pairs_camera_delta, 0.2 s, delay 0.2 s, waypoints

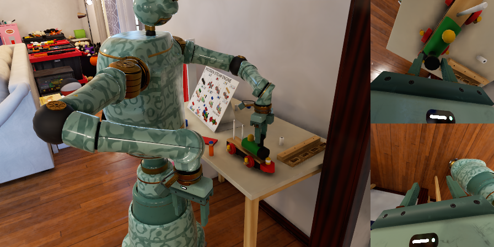R 16 240 734, 7 90 42, -84 -18 51, 68. L 314 59 1169, 6 90 42, 63 -36 68, 44. Base. Camera 711, -6 -90 -43

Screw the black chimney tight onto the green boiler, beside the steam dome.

R: position x=+0 y=+0 z=+0 rotation rx=-0.5 ry=+0.1 rz=+0.1 | L: position x=+1 y=+0 z=-1 rotation rx=-1.7 ry=-24.4 rz=-11.5 | base forward=+0 left=+0 turn_left=+0.0
